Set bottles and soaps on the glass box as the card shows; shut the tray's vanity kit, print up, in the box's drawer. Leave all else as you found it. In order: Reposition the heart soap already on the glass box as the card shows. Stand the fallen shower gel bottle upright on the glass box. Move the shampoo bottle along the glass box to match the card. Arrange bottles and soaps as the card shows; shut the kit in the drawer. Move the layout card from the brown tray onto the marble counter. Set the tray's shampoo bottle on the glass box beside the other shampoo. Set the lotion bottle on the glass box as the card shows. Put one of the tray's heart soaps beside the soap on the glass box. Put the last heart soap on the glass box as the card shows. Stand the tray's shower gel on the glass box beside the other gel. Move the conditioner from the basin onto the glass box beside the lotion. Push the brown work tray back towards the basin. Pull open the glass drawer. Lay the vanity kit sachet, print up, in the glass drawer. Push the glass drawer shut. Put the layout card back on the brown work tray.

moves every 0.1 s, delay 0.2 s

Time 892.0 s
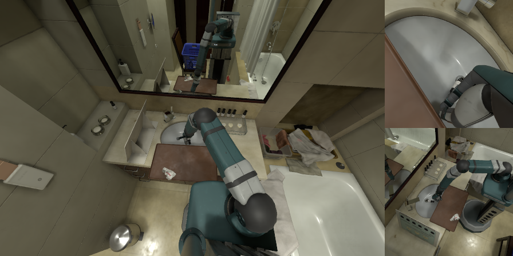C555 R486738378502594465478534591000t514539623i517551626m507544572e512603331 E508555

R502474511t501496500i500505501
R503475516500498499500t500488500i498514501m500500502
R504476528500496498500t500483500i497522501
R504476538501495498500i497521500
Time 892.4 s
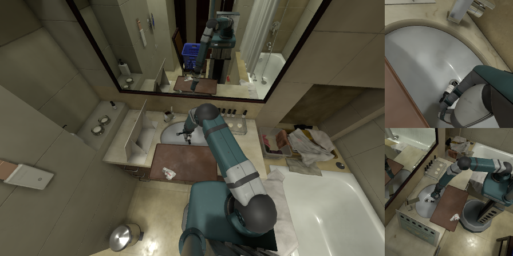C555 R486728382502594465478535591000t515536623i517555627m507543572e514596330 E508555

R505477542501494497500i499510499
R506479541501494497500t501497501
R505484532501495498500i500499499
R503489522501496499500
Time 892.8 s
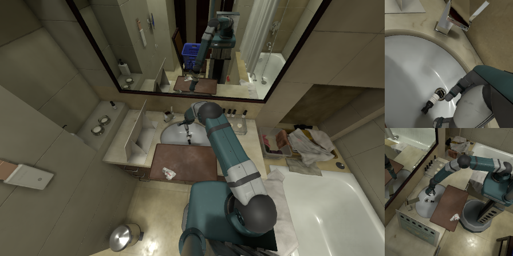C555 R489719399509594466472535589021t514522624i515573626m507544574e517598332 E508555

R502495511i500500499
hold
Rt500501500i500499500
R500499500
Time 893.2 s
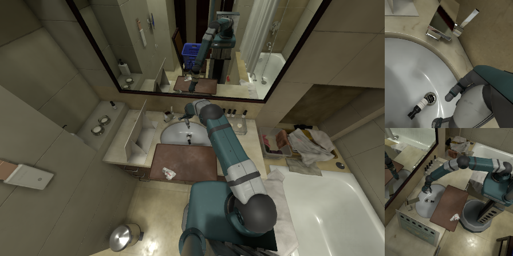C555 R490716405511594467469534589021t515522625i515572625m507544574e519601333 E508555

Rt500500499
R500500500500497499500t500499500
R500501500501494498500t500499500
R500501500501491498500
R500501500502488497500
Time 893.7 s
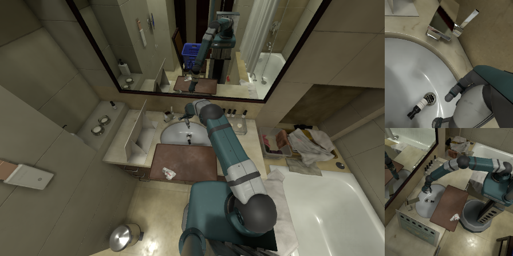C555 R490716405513594468467535588021t515522624i515572626m507544574e518601333 E508555

R500502500502485496500
R500502499502484496500
R500502499502483495500
R501502500502483495500
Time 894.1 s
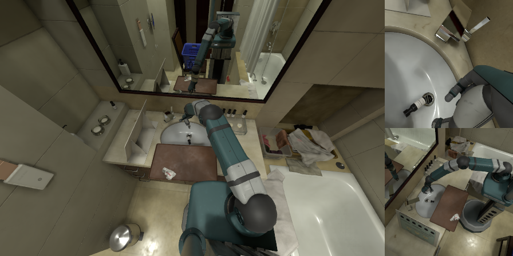C555 R490717405524594475451534580021t515521624i515572626m507544574e518601333 E508555

R501502500502483495500
R500502499503483495500
R500502499503483496500
R500502499502484495500
